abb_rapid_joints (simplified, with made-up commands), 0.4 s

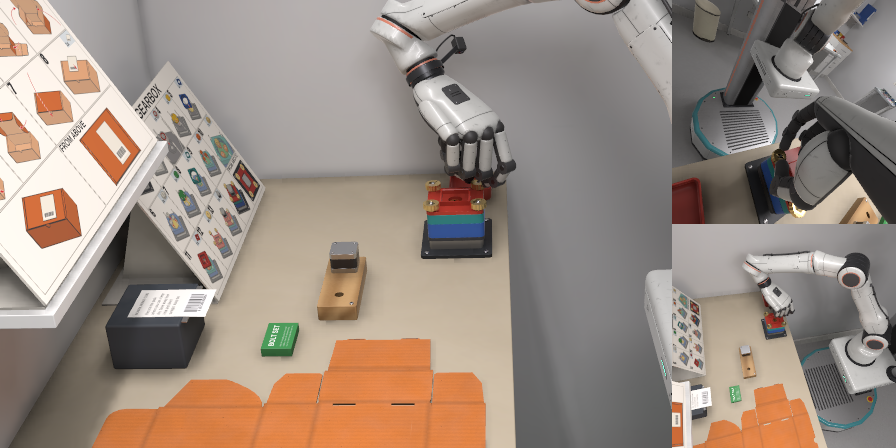R joints 37 32 82 -42 132 141, 438 -275 883, -3 3 -100, -69 72 4, 7, tips 24 46 155, 30 84 157, 9 64 90, -14 61 80, -31 59 73. Torso joints 405. Base. Camera 424 1433 1677, 13 -89 -44, -99 -10 -9
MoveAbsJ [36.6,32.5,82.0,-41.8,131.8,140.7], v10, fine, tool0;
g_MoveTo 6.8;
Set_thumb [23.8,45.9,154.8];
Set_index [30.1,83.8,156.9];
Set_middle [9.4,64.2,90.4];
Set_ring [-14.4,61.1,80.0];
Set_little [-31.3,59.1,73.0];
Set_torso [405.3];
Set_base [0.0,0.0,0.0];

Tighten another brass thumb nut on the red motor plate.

MoveAbsJ [39.9,32.3,82.7,-33.9,129.0,151.4], v80, fine, tool0;
g_MoveTo 0.0;
Set_thumb [29.1,68.1,143.4];
Set_index [29.8,63.5,145.3];
Set_middle [9.4,64.2,89.9];
Set_ring [-14.6,61.3,80.1];
Set_little [-31.0,59.1,72.5];
Set_base [-0.2,-0.1,0.0];
